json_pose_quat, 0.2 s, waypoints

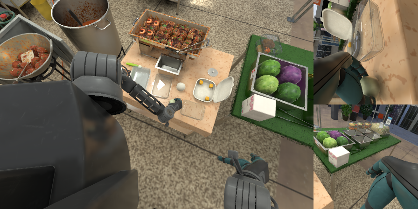R 451 14 400, 4 28 -96, 100 -6 3, 96, tips 15 -12 123, 21 106 124, 4 106 125, -13 107 122. L 319 385 29, -11 62 -77, -98 -18 -1, 37, tips 15 -19 124, 21 -71 125, 4 -70 125, -12 -65 122. Base. Camera 165 56 890, 3 36 -93, 100 -9 0
{"right": {"position": [0.451, 0.014, 0.400], "rotation": [0.089, -0.717, -0.681, -0.115], "gripper": 0.096, "thumb": [0.015, -0.012, 0.123], "index": [0.021, 0.106, 0.124], "middle": [0.004, 0.106, 0.125], "ring": [-0.013, 0.107, 0.122]}, "left": {"position": [0.319, 0.385, 0.029], "rotation": [0.218, -0.725, 0.601, 0.257], "gripper": 0.037, "thumb": [0.015, -0.019, 0.124], "index": [0.021, -0.071, 0.125], "middle": [0.004, -0.070, 0.125], "ring": [-0.012, -0.065, 0.122]}, "base": [0.000, 0.000, 0.000]}

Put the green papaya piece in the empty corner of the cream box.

{"right": {"position": [0.451, 0.014, 0.401]}, "left": {"position": [0.324, 0.390, 0.057], "gripper": 0.022, "thumb": [0.016, -0.032, 0.122], "index": [0.020, -0.062, 0.123], "middle": [0.004, -0.066, 0.124]}, "base": [0.000, 0.000, 0.001]}
